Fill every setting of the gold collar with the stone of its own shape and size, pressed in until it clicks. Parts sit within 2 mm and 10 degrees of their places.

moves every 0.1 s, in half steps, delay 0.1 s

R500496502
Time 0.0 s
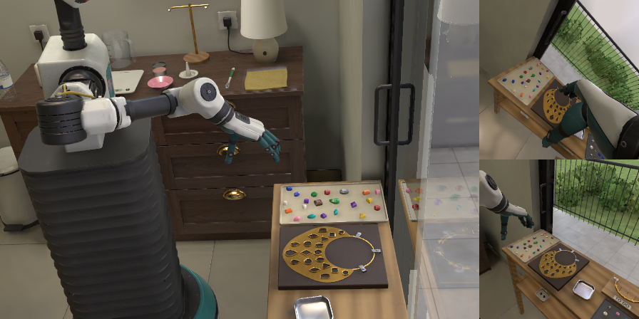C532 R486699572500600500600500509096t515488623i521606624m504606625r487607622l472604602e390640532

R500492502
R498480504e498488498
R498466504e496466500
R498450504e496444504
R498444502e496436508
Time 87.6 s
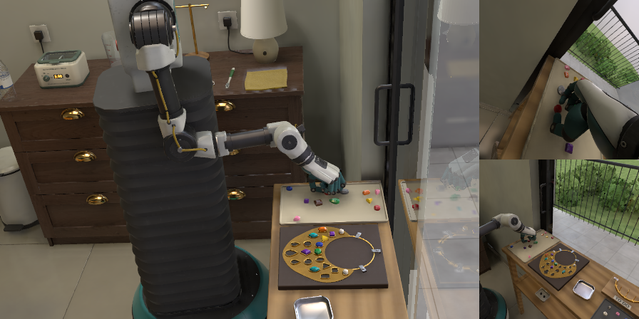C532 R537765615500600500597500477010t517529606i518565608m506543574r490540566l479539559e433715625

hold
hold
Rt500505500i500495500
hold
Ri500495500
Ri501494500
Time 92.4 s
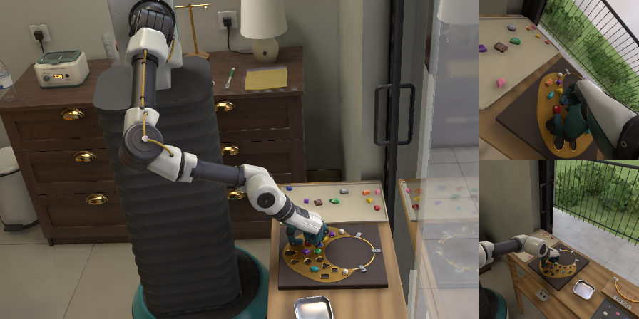C532 R518760556500600500600500509013t517527607i517567608m506543573r490541563l478540557e421677561

R526488532500496500500m500500501
R548494560500492500500r500500502
R566496582500488500500r500499501l500499501
R580494596500486500500
R584496600500486500500l501499501
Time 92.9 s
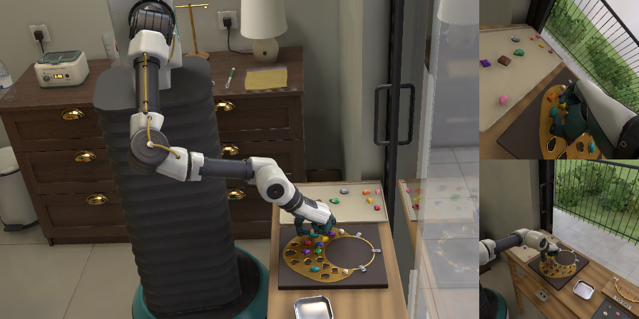C532 R525759565500600500599500513012t517527607i518566608m506543574r490541566l478540559e425686567

R584496600500486500500
R582498600498486500500
R582496600498484500500
R582496598500484500500
R582500596500486500500
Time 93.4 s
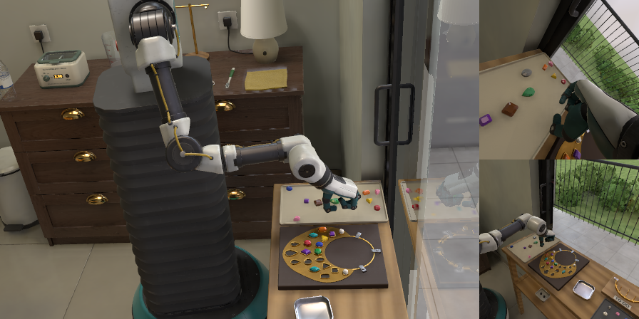C532 R545758588500600500597500525012t517527607i518566608m506543574r490540566l479539560e444703591

R582510596500486500500
R572516588500488498500
R552516568500490498500
R530512540
R512504518
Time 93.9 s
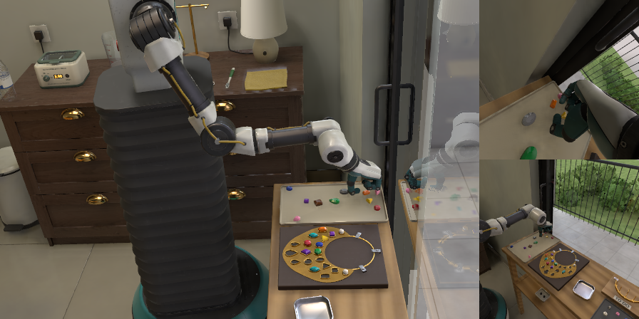C532 R564761609500600500593500536012t517527607i518566608m506543574r490540566l479539560e464704612

hold
hold
hold
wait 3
R496498500
hold
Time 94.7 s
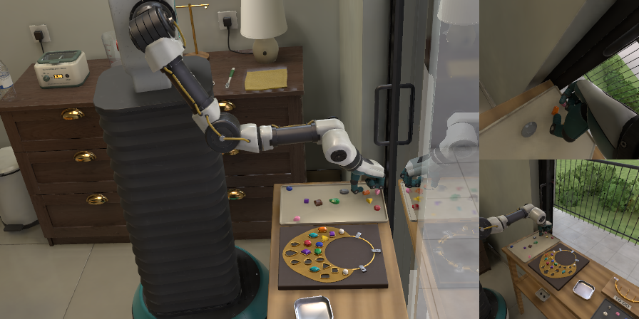C532 R565762611500600500593500536012t517527607i518566608m506543574r490540566l479539560e466704614

hold
hold
R496506502
R496512504500498500500
R496512504
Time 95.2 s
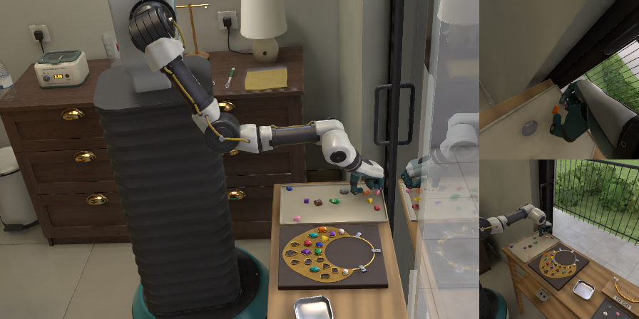C532 R565764611500600500593500536012t517527607i518566608m506543574r490540566l479539560e466704614

hold
hold
hold
Rt500505500i500495500
hold
Ri500495500
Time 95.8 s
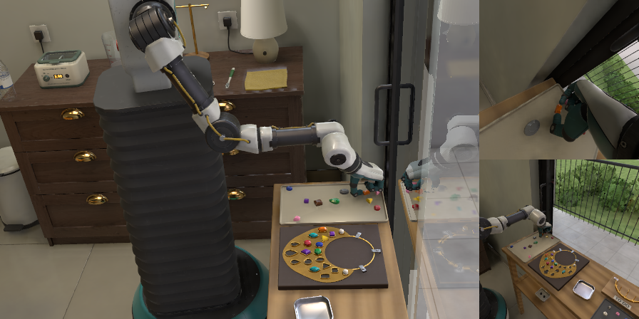C532 R565765611500600500593500537009t517529607i518564608m506543574r490540566l479539560e466704614

Ri501495500
Rt500499499i500498499
Rt501501498i501496498m500500498r500500498l500500498
R498496502t501502498m500500497r500500497
R498480502t501505498i501496498m500500497l501500497
